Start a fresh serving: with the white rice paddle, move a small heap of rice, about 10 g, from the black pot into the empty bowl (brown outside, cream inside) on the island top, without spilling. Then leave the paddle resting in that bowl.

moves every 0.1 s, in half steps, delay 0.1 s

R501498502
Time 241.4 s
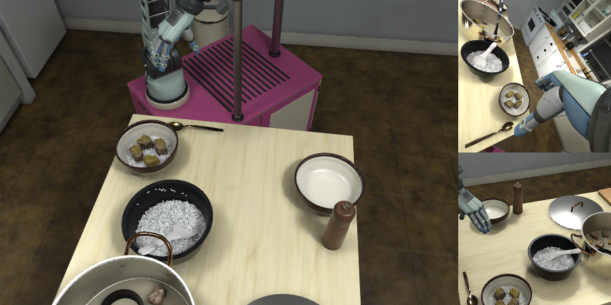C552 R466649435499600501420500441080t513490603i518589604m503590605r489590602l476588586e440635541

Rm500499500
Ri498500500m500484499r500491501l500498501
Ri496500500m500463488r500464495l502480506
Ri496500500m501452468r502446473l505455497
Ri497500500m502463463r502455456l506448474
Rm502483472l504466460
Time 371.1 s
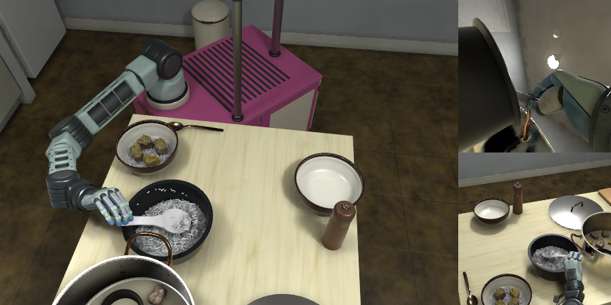C552 R437700355564526428551415515000t513533604i518545605m504544605r489542602l477542592e358755469

R519502509499500513500
R521502508500502511500
R521500508501502506500
R521500508502502504500
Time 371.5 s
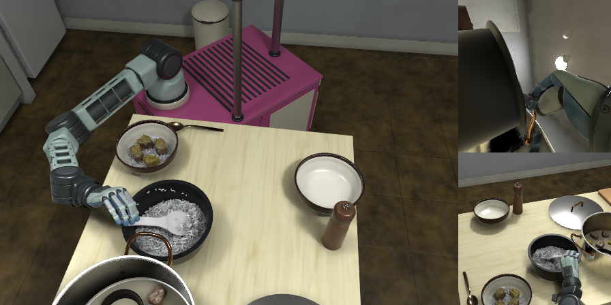C552 R440701356562531428558420515000t513533604i518545605m504544605r489542602l477542592e356750470

R519500509503502501500
R515496509501502497500
R509494505501500493500
R505494502503498488500
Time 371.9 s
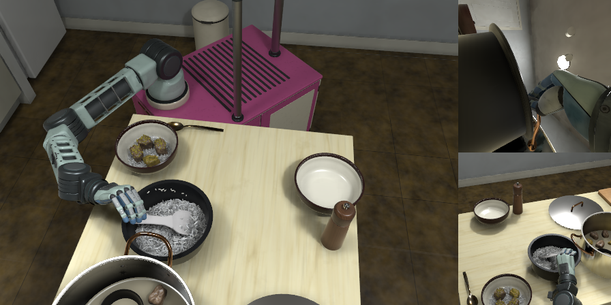C552 R444702358560533427560421513000t513532604i518545605m504544605r489542602l477542592e356748471

R500492500504498485500
R494490501504498483500
R491490500503500481500
R490488498503500481500
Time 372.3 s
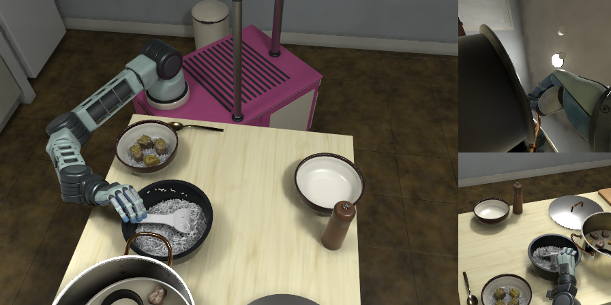C552 R444700358564529428552415512000t513532604i518545605m504544605r489543602l477542592e357752470

R488488499503498481500
R488490499502498480500
R490492498503498481500
R493490499501498487500
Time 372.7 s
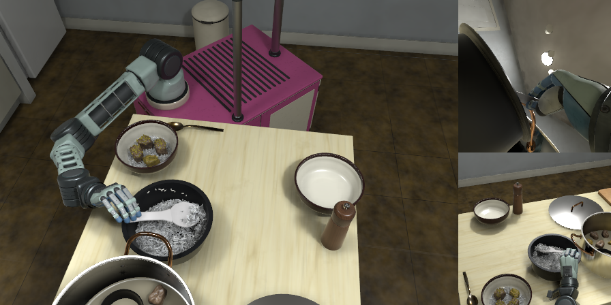C552 R441698357568521429539408510000t513532604i518545605m504544605r489543602l477542592e359760469

R494494501500500491500
R498496501
R501496502
hold
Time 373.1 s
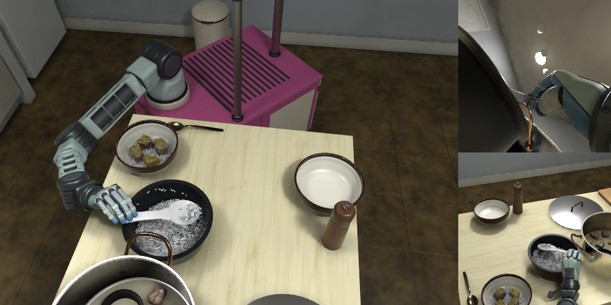C552 R440697356569517430532406509000t513532604i518545605m504544605r489543602l477542592e360763468

hold
hold
hold
hold
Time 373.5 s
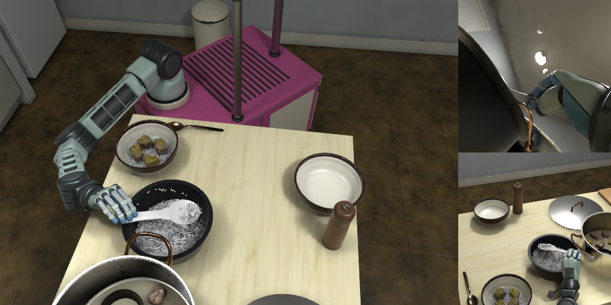C552 R440697356569517430532406509000t513532604i518545605m504544605r489543602l477542592e360763468

hold
hold
hold
hold
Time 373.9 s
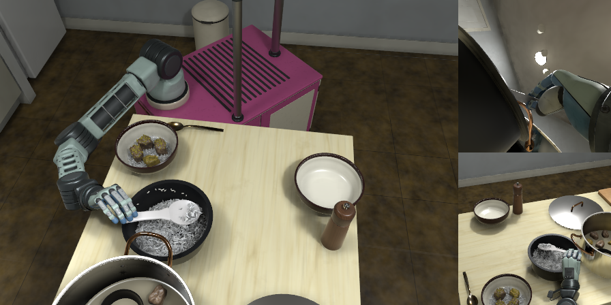C552 R440697356569517430532406509000t513532604i518545605m504544605r489543602l477542592e360763468

hold
hold
hold
hold
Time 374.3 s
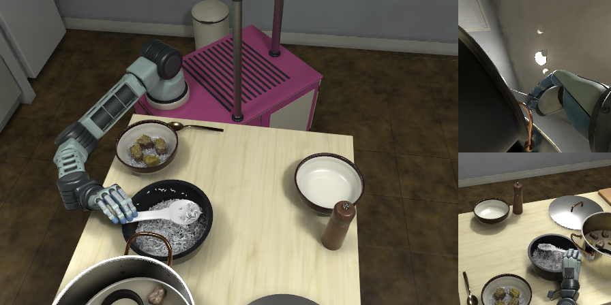C552 R440697356569517430532406509000t513532604i518545605m504544605r489543602l477542592e360763468

hold
hold
hold
hold
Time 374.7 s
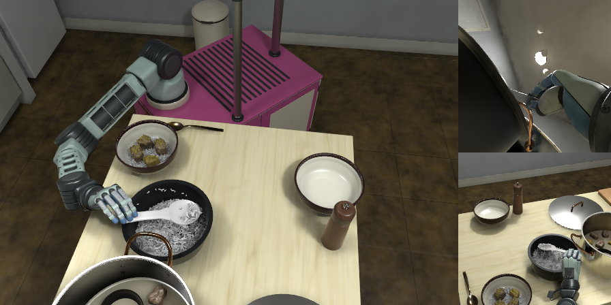C552 R440697356569517430532406509000t513532604i518545605m504544605r489543602l477542592e360763468

hold
hold
hold
hold
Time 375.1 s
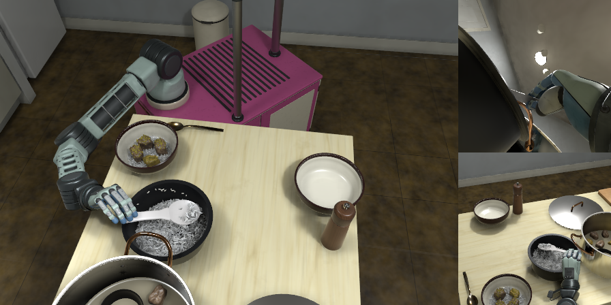C552 R440697356569517430532406509000t513532604i518545605m504544605r489543602l477542592e360763468

hold
hold
Rt503531483i498477487
hold
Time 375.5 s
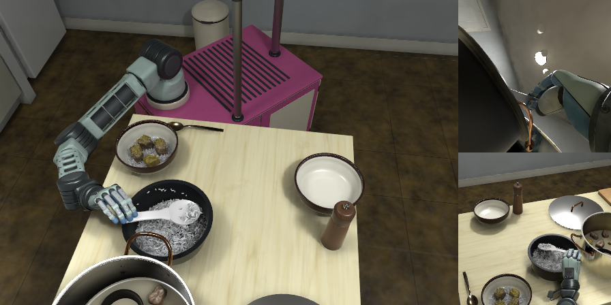C552 R440697356569517430532406509000t513532604i518545605m504544605r489543602l477542592e360763468

hold
hold
hold
hold
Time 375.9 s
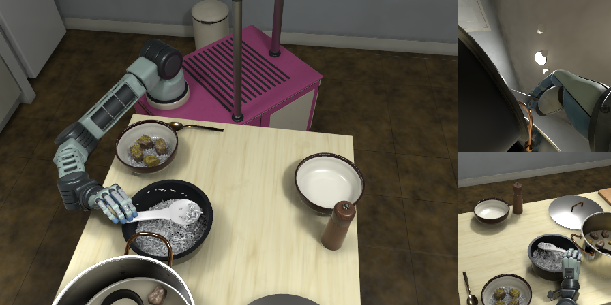C552 R440697356569517430532406509000t513533604i517545605m504544605r489542602l477542592e360763468

hold
hold
hold
hold
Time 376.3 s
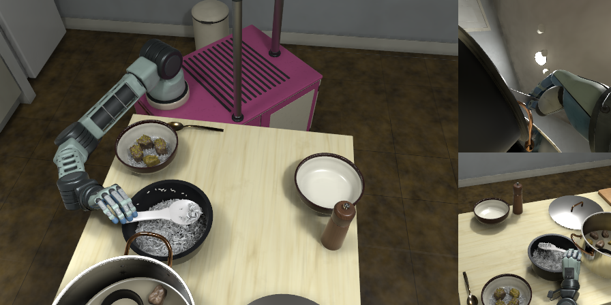C552 R440697356569517430532406509000t513533604i517545605m504544605r489542602l477542592e360763468

hold
hold
hold
hold
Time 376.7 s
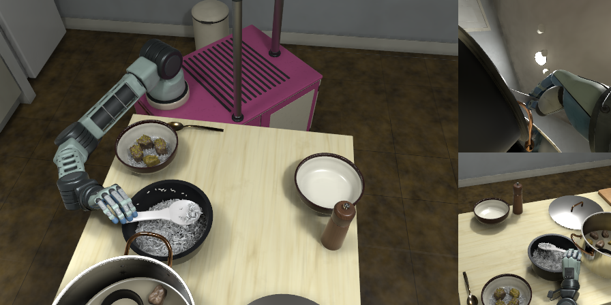C552 R440697356569517430532406509000t513532604i517545605m504544605r489542602l477542592e360763468

hold
hold
hold
hold
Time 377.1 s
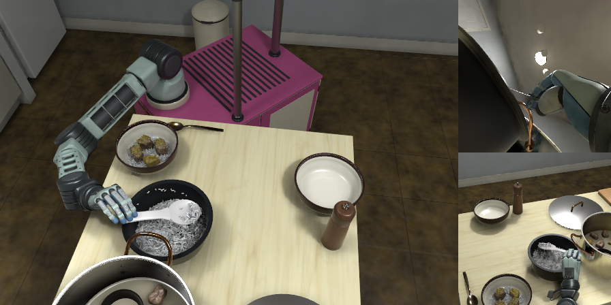C552 R440697356569517430532406509000t513533604i517545605m504544605r489542602l477542592e360763468

R493498499499494503500
R486498493495488504500
R480500489494484507500
R475502489495482509500
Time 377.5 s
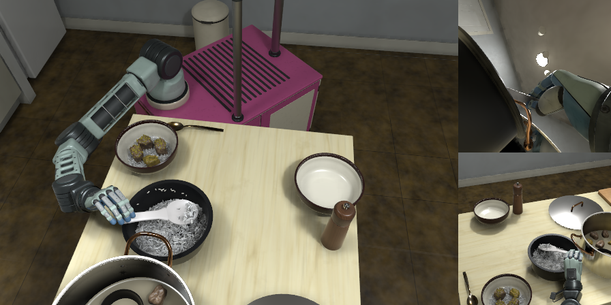C552 R438697356572517433534407512000t513533604i517545605m504544605r489542602l477542592e362762467

R473500488493480510500e518466486
R477500488493480510500
R483502492493484510500
R492504497491486510500e519464488
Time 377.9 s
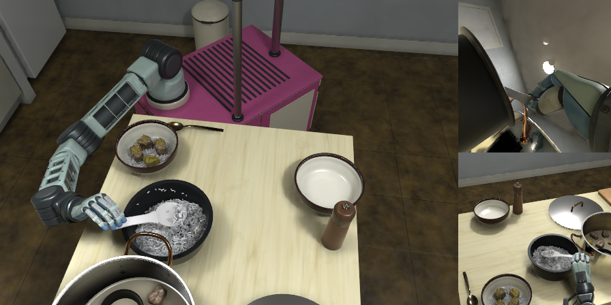C552 R433698353580520443538410521000t513533604i517545605m504544605r489542601l477542592e366756464

R500502500492488512500e514462492
R506500504492492512500e510466493
R514502507492494512500
R517504510494496511500
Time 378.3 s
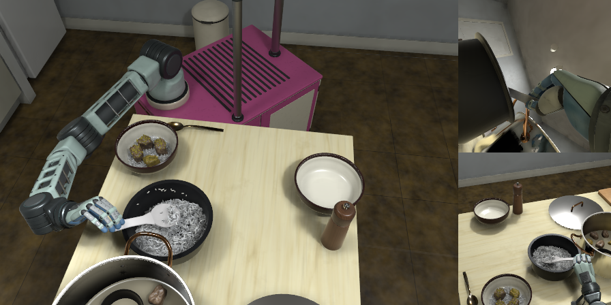C552 R433700353583524449543415530000t513533604i517545605m504544605r489542601l477542592e369749461

R522502515496498511500
R520500515497500508500
R517498514498500505500
R518498516500502504500
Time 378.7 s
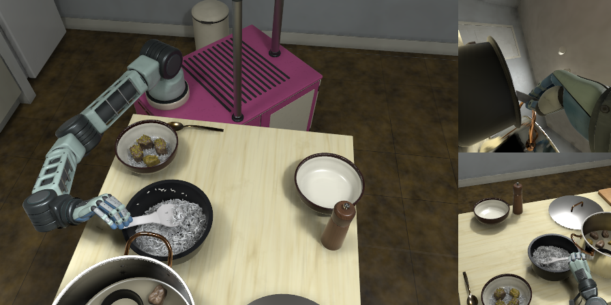C552 R437701355581529449549420533000t514533604i517545605m504544605r489541601l477542592e369747462

R516498517
R515498515503502501500
R514496511504500498500
R508494509505500496500
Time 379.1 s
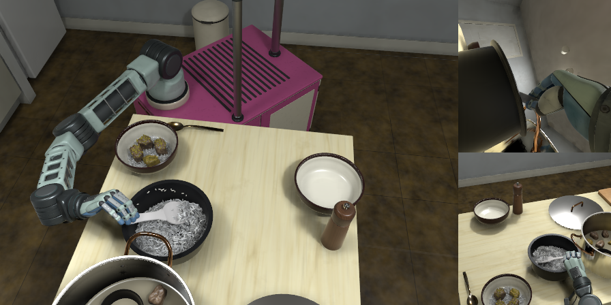C552 R440701358580531449551420532000t514532604i517545605m504544605r490541601l477542592e366747464

R502494504508502492500
R498492501508500488500
R496490500509500485500
R492490497509500485500
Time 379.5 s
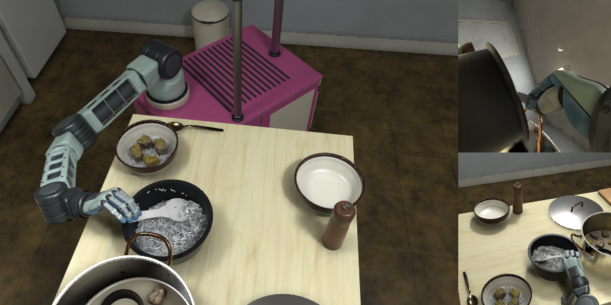C552 R441700358581529450547416528000t514532604i517545605m504544605r489541601l477542592e365749464

R489490494508502483500
R488490492510502483500
R489490494510502483500
R489490494510502483500
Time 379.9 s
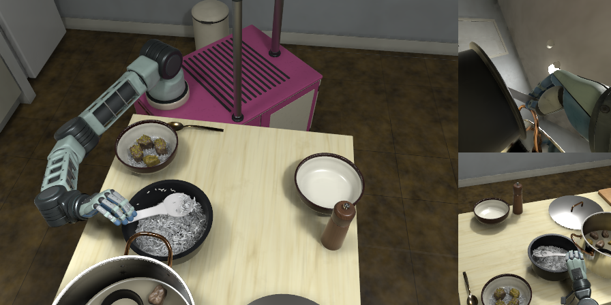C552 R438699357584523451537409521000t514532604i517545605m504544605r489541601l477542592e365752464

R490492493509502485500
R493492494506502489500
hold
hold
